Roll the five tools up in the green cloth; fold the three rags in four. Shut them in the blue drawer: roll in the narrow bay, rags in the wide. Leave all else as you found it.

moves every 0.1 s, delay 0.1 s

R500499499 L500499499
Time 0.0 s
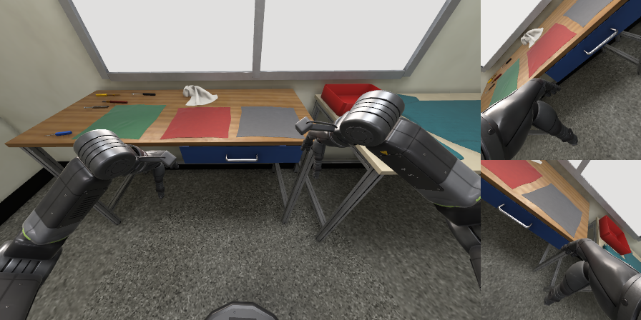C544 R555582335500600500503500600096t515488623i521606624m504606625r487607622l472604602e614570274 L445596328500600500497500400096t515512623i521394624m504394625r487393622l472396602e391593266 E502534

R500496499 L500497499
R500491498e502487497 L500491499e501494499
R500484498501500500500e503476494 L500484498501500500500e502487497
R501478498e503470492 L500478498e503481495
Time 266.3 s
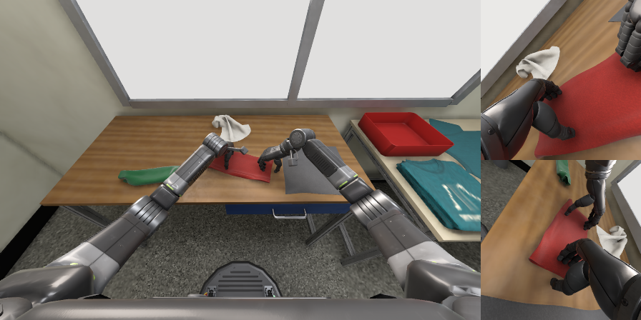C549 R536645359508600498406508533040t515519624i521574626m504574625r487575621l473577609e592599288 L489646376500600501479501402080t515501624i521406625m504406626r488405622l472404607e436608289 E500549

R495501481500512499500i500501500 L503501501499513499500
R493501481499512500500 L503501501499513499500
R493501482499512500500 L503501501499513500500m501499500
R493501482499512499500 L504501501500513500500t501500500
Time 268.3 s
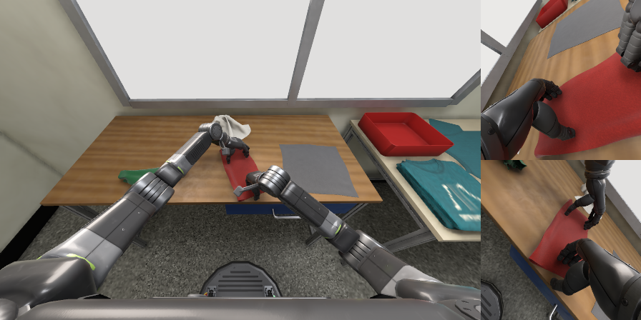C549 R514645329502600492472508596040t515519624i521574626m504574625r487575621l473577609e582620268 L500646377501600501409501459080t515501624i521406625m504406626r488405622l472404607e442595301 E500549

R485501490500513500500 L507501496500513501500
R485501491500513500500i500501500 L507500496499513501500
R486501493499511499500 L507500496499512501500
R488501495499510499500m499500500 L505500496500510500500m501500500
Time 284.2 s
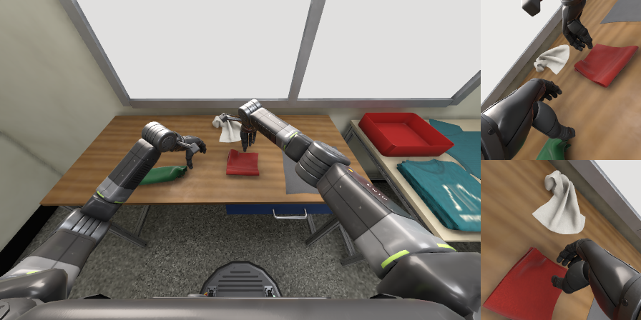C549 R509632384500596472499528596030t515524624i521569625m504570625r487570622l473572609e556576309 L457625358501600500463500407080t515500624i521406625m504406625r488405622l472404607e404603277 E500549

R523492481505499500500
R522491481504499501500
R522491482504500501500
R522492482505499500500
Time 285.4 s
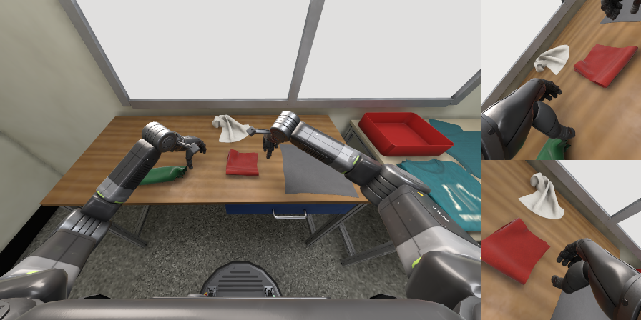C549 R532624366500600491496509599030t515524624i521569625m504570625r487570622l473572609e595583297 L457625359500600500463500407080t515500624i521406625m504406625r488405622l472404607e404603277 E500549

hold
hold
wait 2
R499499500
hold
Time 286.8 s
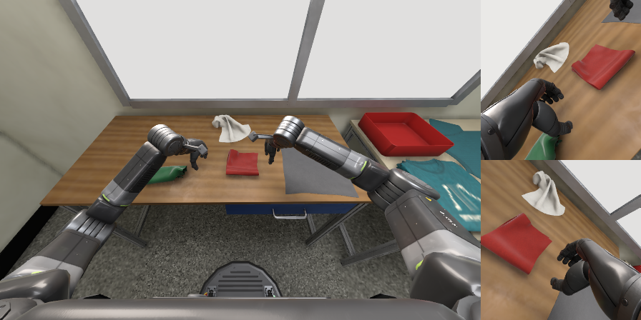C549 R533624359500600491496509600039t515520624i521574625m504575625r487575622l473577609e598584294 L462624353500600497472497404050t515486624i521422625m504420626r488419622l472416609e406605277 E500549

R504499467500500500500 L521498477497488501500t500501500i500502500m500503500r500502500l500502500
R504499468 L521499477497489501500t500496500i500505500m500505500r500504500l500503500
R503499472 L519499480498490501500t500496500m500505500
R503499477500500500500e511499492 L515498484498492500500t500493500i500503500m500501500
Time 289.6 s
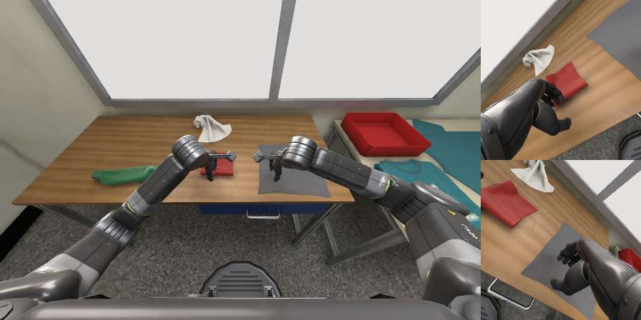C549 R535624339500600491496509600040t515520624i521574625m504575625r487575622l473577609e608586286 L475624339500600491497491400040t515480624i521425625m504425625r488425622l472423609e418611279 E500549

B500439501
B500441501
B500445501
B501451500
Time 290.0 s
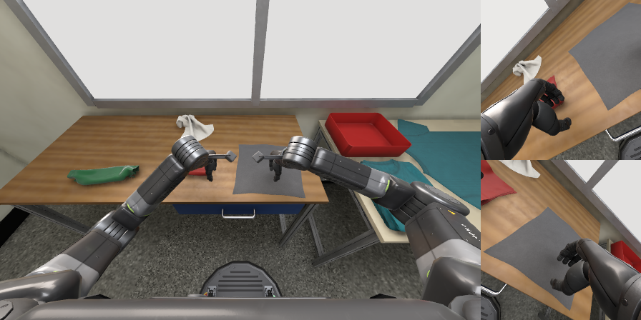C549 R535624339500600491496509600040t515520624i521574625m504575625r487575622l473577609e607586286 L475624339499600491497491400040t515480624i521425625m504425625r488425622l472423609e417611279 E500549

B501458500
B500465501
B500475501
B500484500
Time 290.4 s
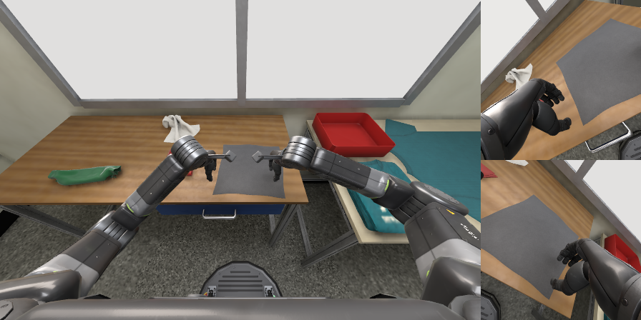C549 R534624339500600491496509600040t515520624i521574625m504575625r487575622l473577609e607586286 L474624339499600491497491400040t515480624i521425625m504425625r488425622l472423609e417611278 E500549

hold
hold
hold
hold
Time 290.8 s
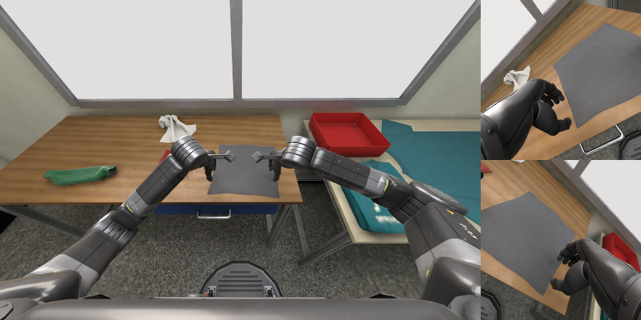C549 R534624339500600491496509600040t515520624i521574625m504575625r487575622l473577609e607586286 L474624339500600491497491400040t515480624i521425625m504425625r488425622l472423609e416611279 E500549

hold
hold
hold
hold
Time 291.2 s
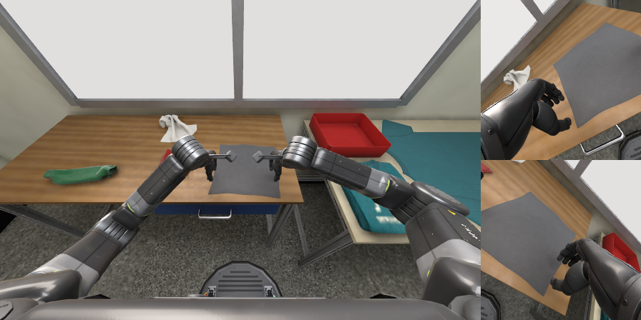C549 R535624339500600491496509600040t515520624i521574625m504575625r487575622l473577609e608586286 L475624339499600491497491400040t515480624i521425625m504425625r488425622l472423609e417611279 E500549

hold
R499502497 L500502497
R500505494 L500506496
R501510491 L501510494
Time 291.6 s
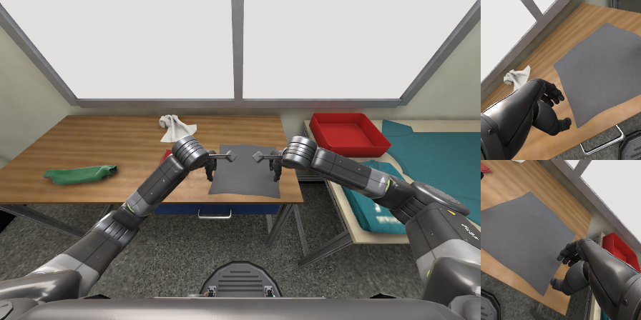C549 R535624338500600491496509600040t515520624i521574625m504575625r487575622l473577609e608586286 L475624339500600491497491400040t515480624i521425625m504425625r488425622l472423609e417611278 E500549

R501513489 L501513492
R501517486 L502517490
R501519484500501500500 L502521489
R501522483 L502523489500501499500
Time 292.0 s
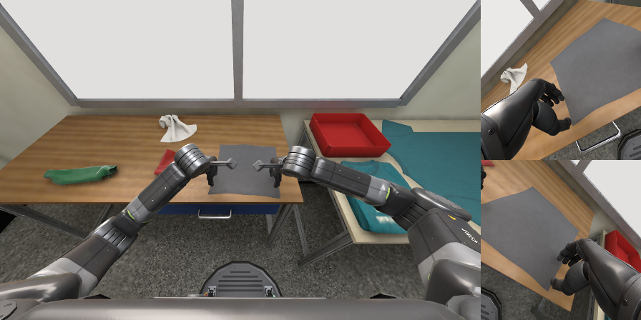C549 R536630334500600492496508600040t515520624i521574625m504575625r487575622l473577609e609589283 L475630336499600491497491400040t515480624i521425625m504425625r488425622l472423609e416613275 E500549

R501522485 L501522491
R501520490 L501520494
R500518495 L500517497
R500514499 L500513499
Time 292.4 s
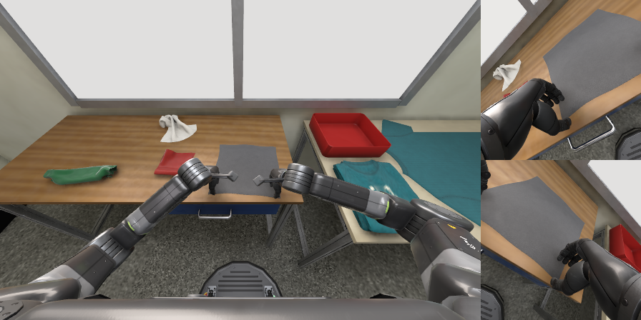C549 R536639329500600491497509600040t515520624i521574625m504575625r487575622l473577609e611593278 L476640333500600491496491400040t515480624i521425625m504425625r488425622l472423609e415617269 E500549

R499509500 L500509500
R499504500
hold
hold
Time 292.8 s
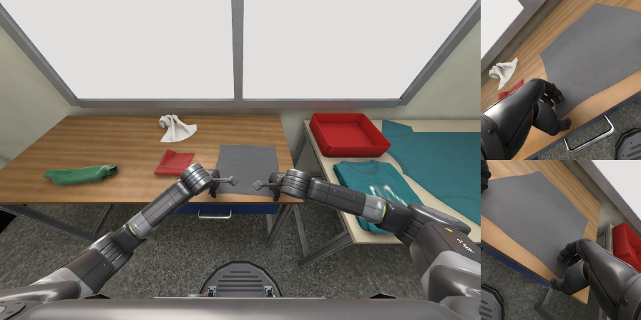C549 R536644328500600491497509600040t515520624i521574625m504575625r487575622l473577609e610595277 L476644333500600491496491400040t515480624i521425625m504425625r488425622l472423609e415618267 E500549

R500499499
hold
R500500499 L499500499
R500501499 L499501499
R500501500
R500501500 L500501500
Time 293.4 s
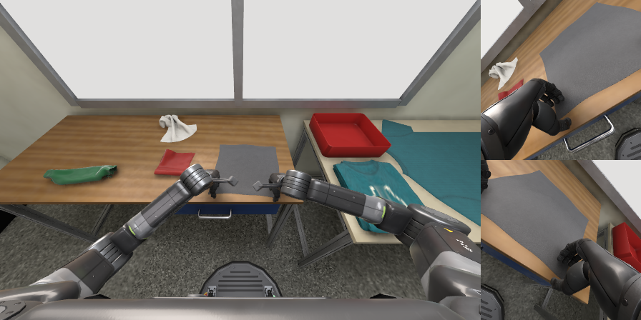C549 R536644328500600491497509600040t515520624i521574625m504575625r487575622l473577609e610595277 L476644332500600491496491400040t515480624i521425625m504425625r488425622l472423609e415618267 E500549

R499501499 L500502500
R499501499
R499501499 L500501499
R500501499
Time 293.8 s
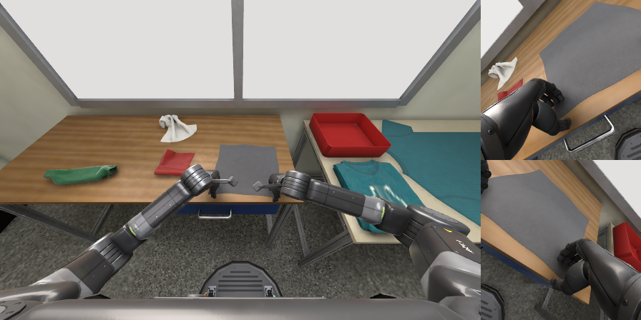C549 R536645328500600491497509600039t515520624i521574625m504575625r487575622l473577609e610595276 L476645333500600491496491400040t515480624i521425625m504425625r488425622l472423609e415618266 E500549

hold
Lm499500500
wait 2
R500501498m501500501 L499501497
R500501496 L499501495500500500500
R500501493500500499500i500501501 L499501492m500501500
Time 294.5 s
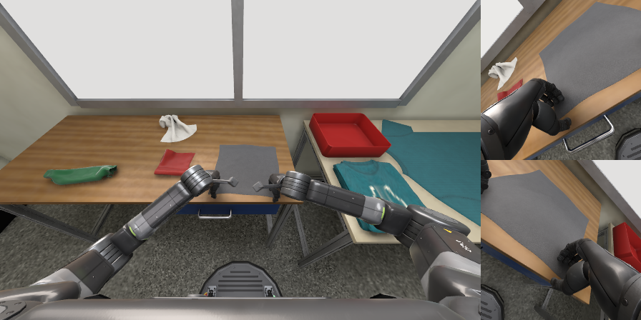C549 R536645328500600492497508600040t515520624i521574625m504575625r487575622l473577609e610595276 L476645332500600491496491400040t515480624i521425625m504425625r488425622l472423609e415618266 E500549

R500501490501500499500 L500501490500500501500
R500502490504500500500 L500501487i501501500
R500503490508500500500i500499500 L500501486501500500500i501501501m500500501
R500504491510500500500 L499502486503500500500
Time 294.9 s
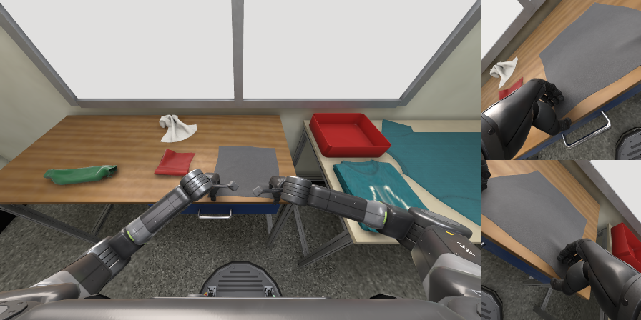C549 R536645326500600495497505600041t515519624i521576626m505575626r487575622l473577609e611596274 L476645329499600492496492400040t515480624i521425625m504426625r488425622l472423609e414619264 E500549

R500505492512500500500i500498499m499499500 L499503488506500500500
R500505492513500500500 L499504490510500500500
R500505493513500501500 L499505491513500500500
R500505493512500501500i500501500 L499505492514500500500i500501499m501500500
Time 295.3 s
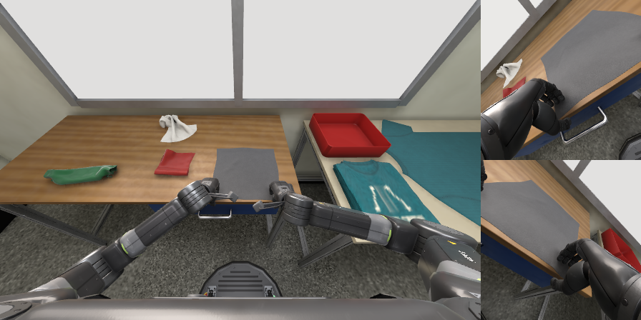C549 R536647323500599513497487599040t515519624i521573625m504575626r487575622l473577609e613599269 L476646325500600502496502400040t515480624i521425626m504426626r488425622l472423609e411620258 E500549

R500505494512500500500 L499506492514500499500
R500505494513500500500m500498499e501506487 L499506493514500499500
R500505494513500501500e501506488 L499506493514500499500
R500505495513500501500e500507487 L500506493514500499500i500499500m500502499
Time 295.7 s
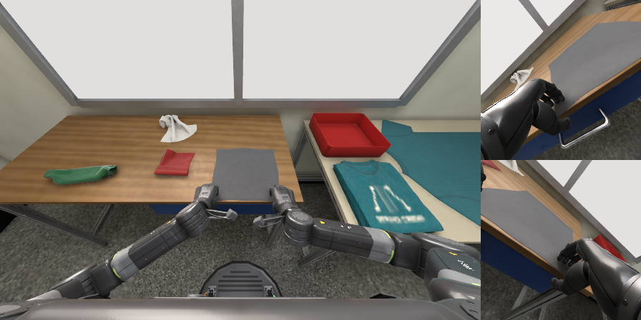C549 R536648321499594534497466594040t515519624i521574625m504575625r487575622l473577609e614603262 L476648322501597526496526404040t515480624i521426625m505424626r488425622l472423609e407621245 E500549

R500505495513501500500m501498500e499508487 L499506494515500499500m499503499
R500505495513500500500 L499505494515500499500
R500505496513500501500 L499505495515500500500m499503500e497500481
R500505496513500501500 L500505495515500500500m500503500e499501484
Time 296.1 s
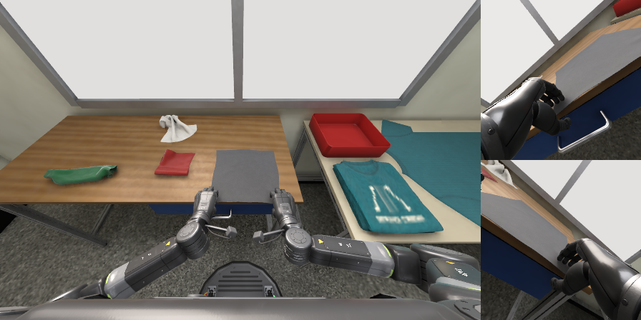C549 R536650320499586552497448586040t515519624i521574625m504575625r487575622l473577609e613606256 L476649320502589546497546412040t515480624i521426625m504425625r488425622l472423609e405621236 E500549

R500505496513500500500 L500505496515500499500
R500505497513500500500 L500505496514500499500
R499505497513500501500 L500505496514500499500
R499505497513500501500 L500505496515500499500
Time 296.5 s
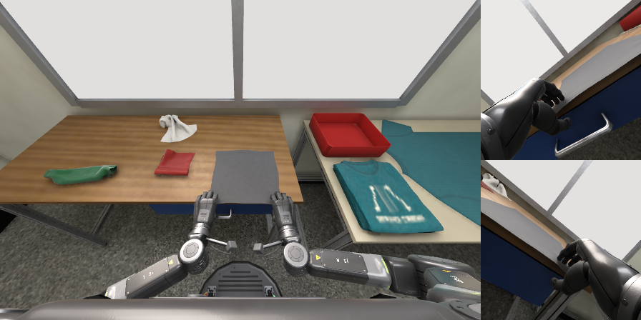C549 R536651319498574567498433574040t515519624i521575625m505575625r487575622l473577609e611609253 L476651319502577564497564423040t515480624i521426625m504426625r488425622l472423609e406621230 E500549

R500504497513500500500m499497499 L499506497515500499500
R500504498513500500500 L499505498515500499500
R500505499513500501500 L500505497514500499500
R500504499511500501500m500498500 L501504497513500500500
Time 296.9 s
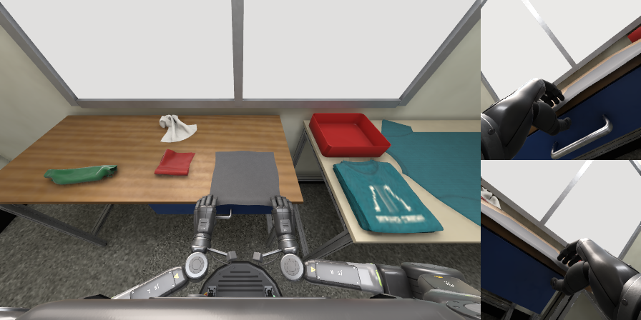C549 R536652318498561579498421561040t515519624i521575625m504574625r487575622l473577609e609612251 L476652319503563578498578437040t515480624i521425625m504426625r488425622l472423609e407622228 E500549

R500503498509500500500 L500504499511500500500
R500503499507500500500e493504502 L500503500508500499500
R500502500505500500500 L500502500505500499500
R499501501
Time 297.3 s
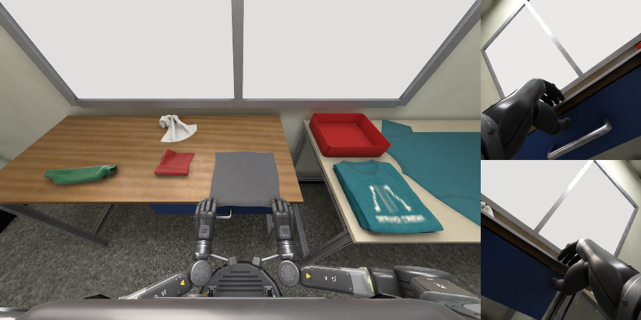C549 R536653318497548588499412548040t515519624i521575625m504575625r487575622l473577609e606615251 L476653318503548588498588452040t515480624i521425625m504425625r488425622l472423609e409623229 E500549

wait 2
Ri500499500
hold
R500500501t500502500i500498500m501496499r500498500l500497500 Lt500498500i500502500m500504499r500503500l500503500
R500497502t500505500i500495500m500494500r500495500l500494500 L500497502t500496500i500504500m500506499r500506500l500505500
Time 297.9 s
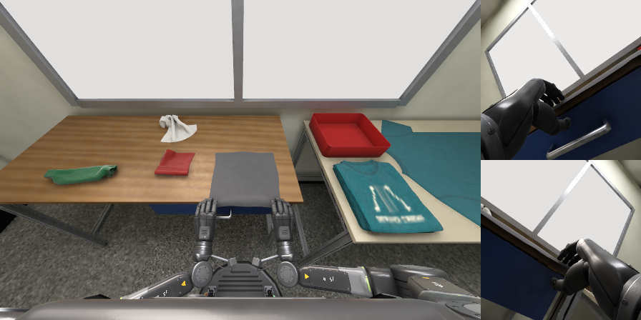C549 R536653317497547588498412547040t515519624i521575625m504575625r487575622l473577609e606615251 L476653318503547588498588453040t515480624i521425625m504425626r488425622l472423609e409623229 E500549

R500494503r500495500 L500494503t500496500i500504500m500506500l500505500
R500492503t500504500i500495500m500495500r500495500l500495500 L499492503t500496500i500504500m500505500r500506500l500505500
R500491503t500504500i500495500m500494500r500495500l500495500 L499491503t500497500i500504500m500504500r500506500l500505500
R499491503i500495500m500495500r500495500l500495500 L500491503t500497500i500504500m500505500r500506500l500505500
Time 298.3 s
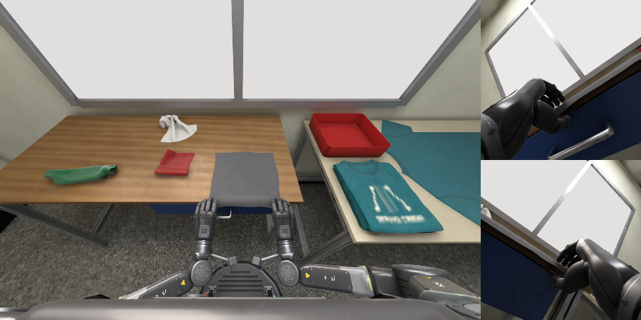C549 R536651318497548588498412547029t515524624i521569625m504568625r487569622l472570609e607614251 L476651318503547588498588453030t515476624i521430625m504431625r488433622l472429609e408623229 E500549

R499491503t500504500i500495500m500495500r500495500l500495500 L500491503t500497500i500504500m500505500r500506500l500505500
R500491503t500504500i500495500m500494500r500495500l500495500 L500491503t500496500i500504500m500505500r500506500l500505500
R500492503t500504500i500495500m500495500r500495500l500495500 L500492503i500504500m500505500r500506500l501505500
R500495502t500504500i500495500m500494500r500495500l500495500 L500495502t499496500i500504500m500505500r500506499l501505500
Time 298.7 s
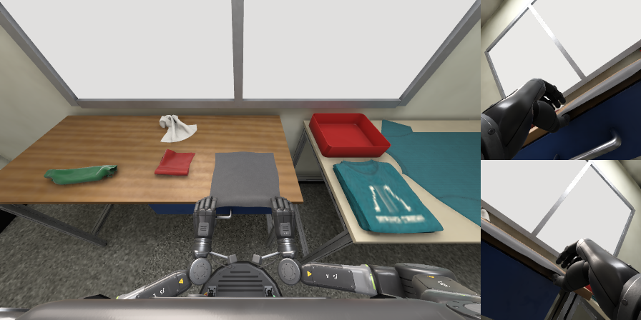C549 R536647319497547588498412547019t515528624i521564625m504562626r487563622l472564609e608613251 L476647319503547588498588453022t516473624i521435625m504437625r488439622l472435609e408623229 E500549

Rt500504500i500495500m500494500r500495500l500495500 Lt499496500i500504500m500505500r500506499l500505500
Rt500504500i500495500m500494500r500495500l500495500 Lt500496500i500504500m500505500r500506500l500505500
Rt500504500i500495500m500494500r500495500l500495500 Lt500496500i500505500m500505500l500505500
Rt499505500i500494500m500494500r500495500l501495500 Lt500496500i500505500m500505500r500505500l500505500
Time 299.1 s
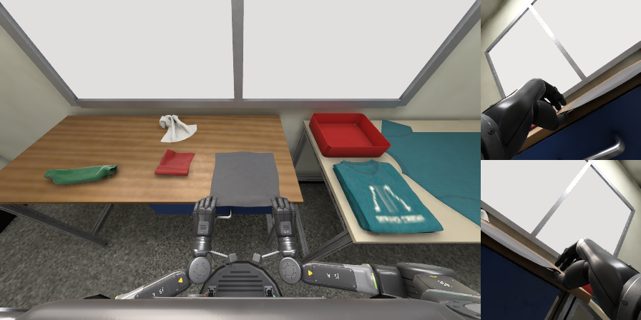C549 R536646319497547588498412547006t516534624i521557626m504554626r487556622l472557609e608613251 L476646319503547588498588453011t515468624i521440625m504444625r488448622l472442609e408623229 E500549

Rt499505500i500494500m500494500r500495500l501495500 Lt500496500i500505500m500505500r500505500l500505500
Rt500505500i500494499m500495499r500494500l500495500 Lt500495500i500505500m500505500l500505500
Rt500506500i500494498r500495500l500496500 Lt500495500i500505500m500505500l500505500
Rt500508500 Lt500495500i500505500m500504500
